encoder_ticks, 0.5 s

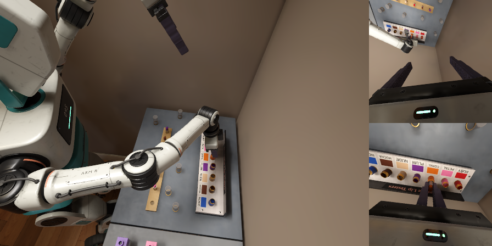R joints 95 9 -106 47 -89 75 -120, 673 -137 81, 24 -9 -97, 36 93 0, 14. L joints 139 -2 -85 36 98 -108 40, 533 39 550, 50 0 -87, 0 100 0, 128. Torso joints 318. Base. Camera 383 -514 858, 21 58 -79, 96 -28 5
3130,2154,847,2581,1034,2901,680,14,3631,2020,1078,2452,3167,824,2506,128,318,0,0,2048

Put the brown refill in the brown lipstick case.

3143,2163,850,2600,1033,2906,683,29,3631,2021,1079,2454,3167,824,2507,128,318,0,0,2048
